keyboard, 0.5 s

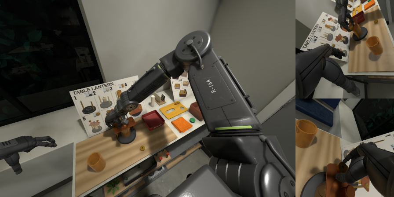R -177 456 312, 0 100 1, -100 0 4, 19, tips 13 18 105, 13 61 106, 5 37 59, -9 34 53, -18 33 47. L -392 385 137, 0 100 0, -49 0 -87, 81, tips 13 11 103, 20 -89 104, 5 -90 105, -9 -34 55, -18 -33 50. Base. Camera 591, 0 64 77, 100 0 0

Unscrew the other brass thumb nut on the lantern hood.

R> d1 e18 middle 0 0 3 ring 0 0 1 little 1 -1 1
